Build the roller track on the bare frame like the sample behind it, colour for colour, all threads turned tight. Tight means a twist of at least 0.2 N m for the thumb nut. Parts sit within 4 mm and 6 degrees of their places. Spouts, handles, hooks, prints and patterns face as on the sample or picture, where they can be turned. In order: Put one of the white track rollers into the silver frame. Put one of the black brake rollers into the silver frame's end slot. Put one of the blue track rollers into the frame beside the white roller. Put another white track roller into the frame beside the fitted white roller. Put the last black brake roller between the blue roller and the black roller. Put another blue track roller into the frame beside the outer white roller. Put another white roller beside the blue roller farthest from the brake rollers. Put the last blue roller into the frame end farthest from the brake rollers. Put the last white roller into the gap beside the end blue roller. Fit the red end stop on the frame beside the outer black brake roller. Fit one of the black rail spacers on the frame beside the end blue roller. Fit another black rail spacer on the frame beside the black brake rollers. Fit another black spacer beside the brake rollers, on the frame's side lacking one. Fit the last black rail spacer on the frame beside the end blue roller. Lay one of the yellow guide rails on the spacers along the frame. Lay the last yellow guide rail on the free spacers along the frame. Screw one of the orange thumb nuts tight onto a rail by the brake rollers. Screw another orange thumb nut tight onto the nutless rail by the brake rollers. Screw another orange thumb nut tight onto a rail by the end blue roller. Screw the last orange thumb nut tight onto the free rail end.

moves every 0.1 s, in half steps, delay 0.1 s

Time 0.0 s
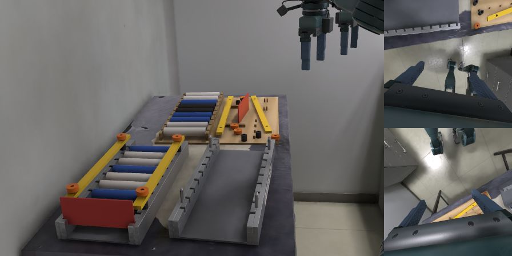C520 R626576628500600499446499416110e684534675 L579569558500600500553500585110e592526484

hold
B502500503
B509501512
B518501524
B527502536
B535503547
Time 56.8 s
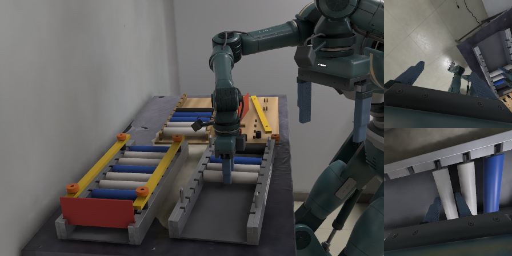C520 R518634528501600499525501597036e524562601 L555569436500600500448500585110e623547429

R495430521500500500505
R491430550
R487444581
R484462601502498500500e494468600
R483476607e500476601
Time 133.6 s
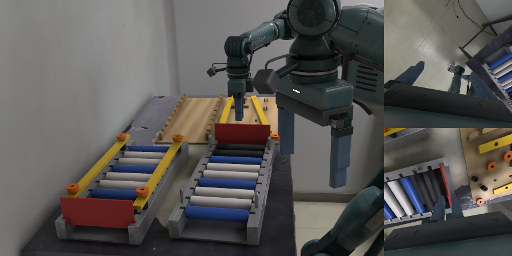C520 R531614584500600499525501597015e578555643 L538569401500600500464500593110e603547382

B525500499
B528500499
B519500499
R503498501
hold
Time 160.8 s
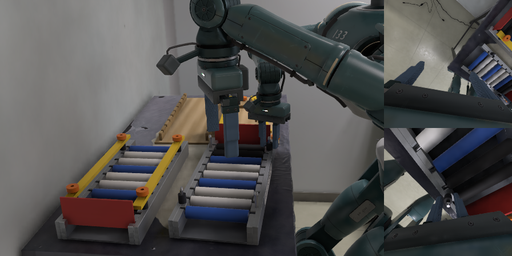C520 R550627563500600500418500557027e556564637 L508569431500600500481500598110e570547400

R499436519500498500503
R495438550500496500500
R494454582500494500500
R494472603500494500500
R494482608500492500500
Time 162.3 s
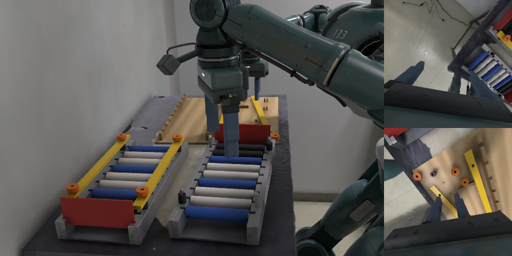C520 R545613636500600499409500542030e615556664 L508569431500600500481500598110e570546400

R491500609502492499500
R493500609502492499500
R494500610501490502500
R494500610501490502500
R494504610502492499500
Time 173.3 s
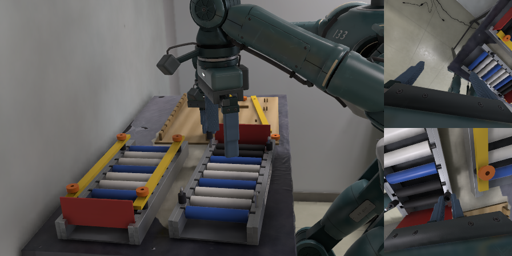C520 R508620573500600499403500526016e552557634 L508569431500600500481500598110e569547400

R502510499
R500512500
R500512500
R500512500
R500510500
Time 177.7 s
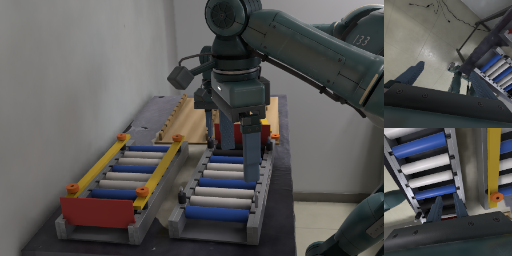C520 R512614552500600499403500525027e557555612 L513569409500600500481500598110e575547379

hold
R505500509500504500503
R512500518500510500500
R522500536500518500500
R532500551500524500500
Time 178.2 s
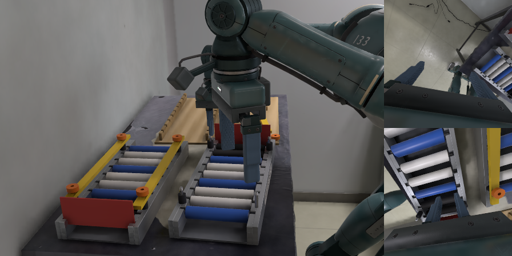C520 R515614556500600499405500532030e560555616 L513569409500600500481500598110e575547379

R539502565500532500500
R544502574500536500500
R546502577500538500500
R548502576502538499500
R548502576502538499500
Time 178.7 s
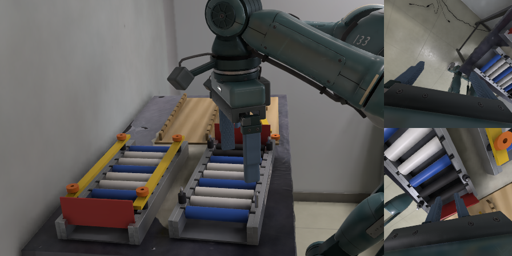C520 R526614574500600499420500560030e577556630 L513569409500600500481500598110e575547379

R548502576499538498500
R546502577499538498500
R546504577502538499500
R545508576502538499500
R547514575500538500500
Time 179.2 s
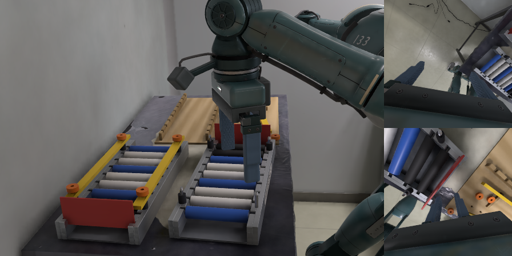C520 R538615595500600500446500584030e598556640 L513569409500600500481500598110e575547379

R548524576500536500500
R545536576502536499500
R538552562502530499500
R528560544500522500500
R516550525500512500500
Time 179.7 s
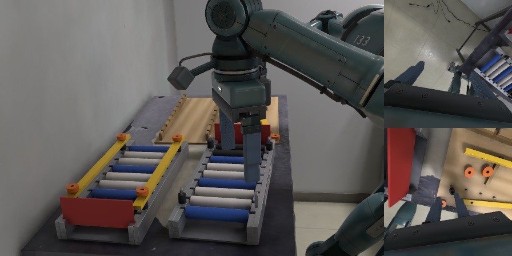C520 R549627612500600500473500596030e616558642 L513569409500600500481500598110e575547379

R506534511
R500518500
hold
hold
R500500500
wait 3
R498508501
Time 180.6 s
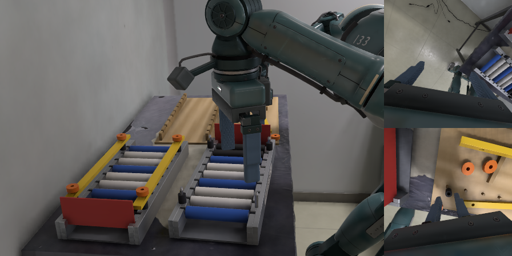C520 R549631613500600500473500596030e616559642 L513569409500600500481500598110e575547379

R499516503
R499530503
R499540503
R498536501
R500524500
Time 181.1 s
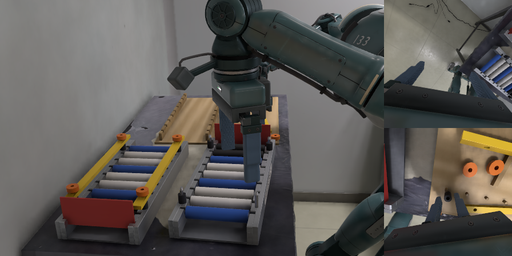C520 R549639613500600500473500596030e614560642 L513569409500600500481500598110e575547379

R500510500
hold
R500500500
hold
R500500500500500500482
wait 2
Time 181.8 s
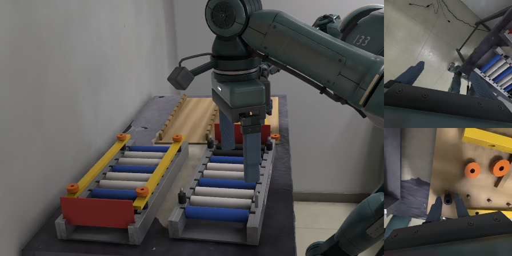C520 R549640613500600500473500596020e614561642 L513569409500600500481500598110e575547379

hold
R500498500
R500488500
R500474500500500500493
R500450496500500500504
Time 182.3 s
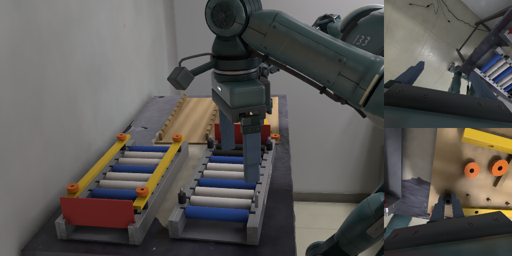C520 R549637613500600500473500596018e615560642 L513569409500600500481500598110e575547379

R497428486500498500500
R493416465500494500500e492482502
R491416446499492498500e473482501
R488430422499488498500e451486497
R487446407500486500500e434492492
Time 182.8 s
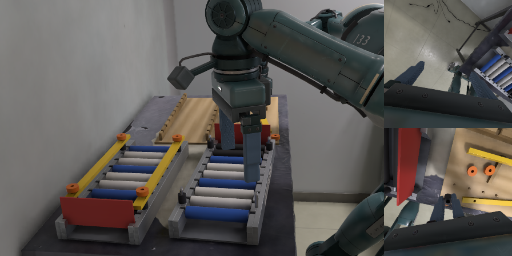C520 R547617602500600500468500595017e611556642 L513569409500600500481500598110e575547379

R484464398500484500500e418492487
R483478396500484500500e409494478
R483490391499484498500e400494470
R483494391498484501500e400492461
R483498391498484501500
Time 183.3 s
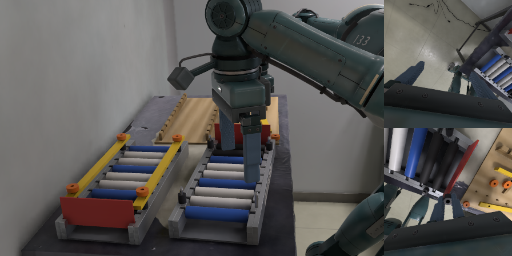C520 R543612575500600500454500589017e587554636 L513569409500600500481500598110e575547379

R484500390500484500500
R483500389500482500500
R483500391498482501500
R483500391498484501500
R483500391498484501500
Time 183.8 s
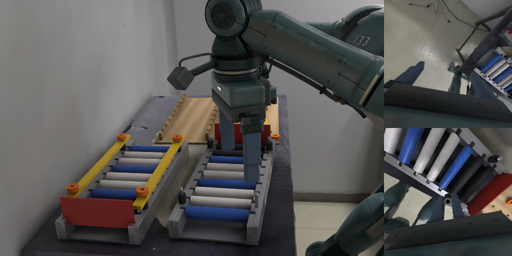C520 R539612546500600500441500581017e561554617 L513569409500600500481500598110e574547379

R484500390500484500500e428494404
R484500390500484500500
R483500391498482501500
R483500391498482501500
R483502391498484501500
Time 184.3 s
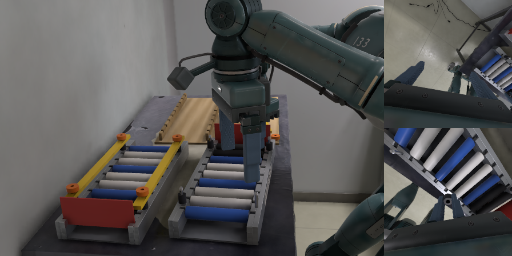C520 R534612517501600500430500571017e545554591 L513569409500600500481500598110e574548379

R483502391498484501500
R483504391498482501500
R484506393498482501500
R484510402499486503500
R485514417501488502500
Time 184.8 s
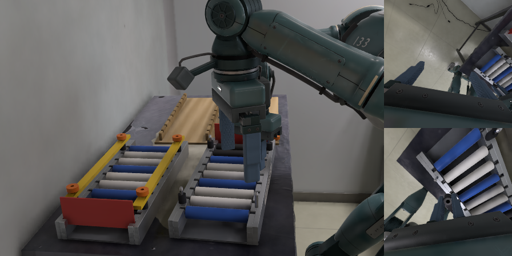C520 R530613489501600500420501560017e541556564 L513569409500600500481500598110e574548379

R490518448500492500500
R495520478498496501500
R495514496
hold
R499502498
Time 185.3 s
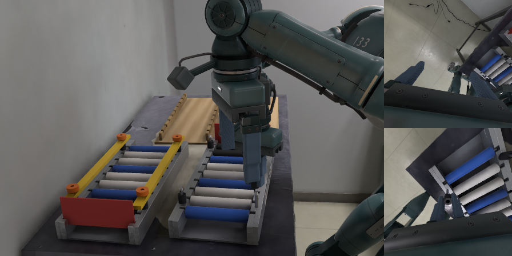C520 R529616482500600499418500557017e541558556 L513569409500600500481500598110e574548379

hold
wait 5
R501502502
R503506501
R503510501
R504510503502500499500
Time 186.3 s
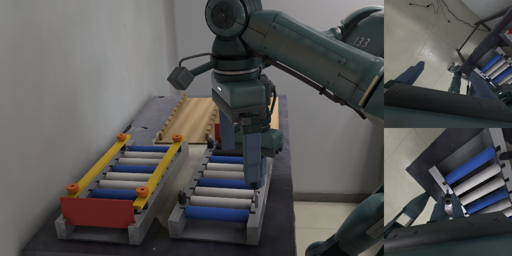C520 R529617482500600499418500557017e541558556 L513569409500600500481500598110e574548379

R504510503
R503512501
R502512499
R500510500
R500510500
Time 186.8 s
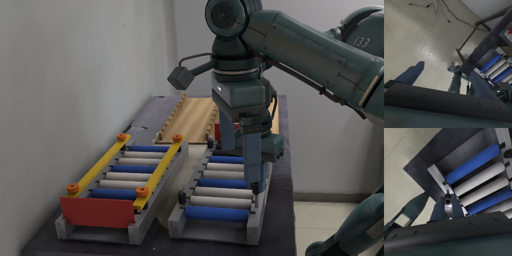C520 R530620482501600500418500557017e541560556 L513569409500600500481500598110e574548379

R500512500
R499512498
R499516498
R500520500
R500500500
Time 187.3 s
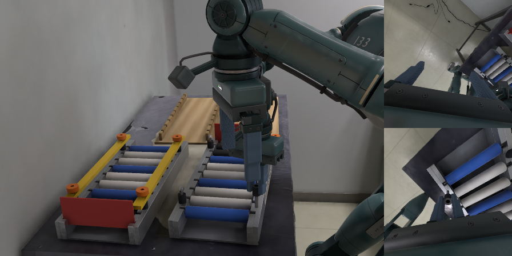C520 R530621482500600500418500557017e541560556 L514569409500600500481500598110e574548379

hold
hold
hold
R500500500
hold
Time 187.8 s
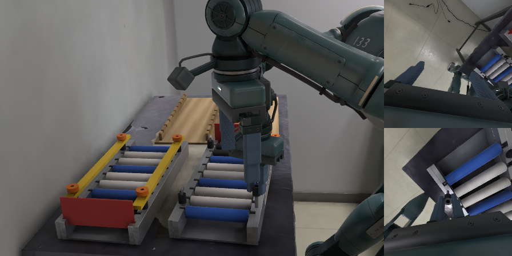C520 R530621482501600500418500557017e541560556 L513569409500600500481500598110e574548379

hold
R498500501
hold
R497500499
R499500498
hold
R502500499
hold
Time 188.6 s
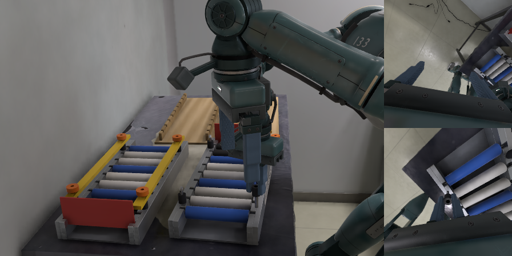C520 R530621482501600500418500557017e541560556 L513569409500600500481500598110e574548379

R503500501
hold
R502500504
R499500503
R497502504
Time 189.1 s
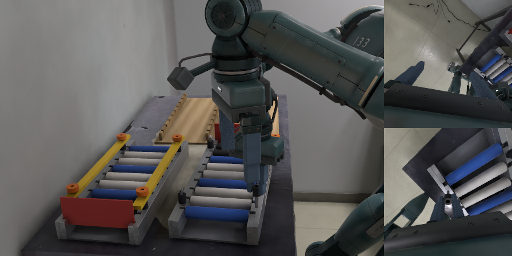C520 R530621482500600500418500557017e541560556 L513569409500600500481500598110e574548379

R496502502
hold
R500502500
R500506500500500500500
R500510500
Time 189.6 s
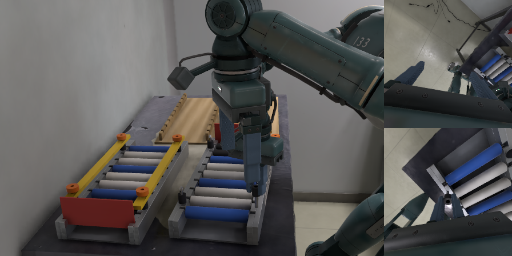C520 R530622482501600500418501557017e541560556 L513569409500600500481500598110e574548379

R500512500
R500512500
R500512500
R500510500
R500510500
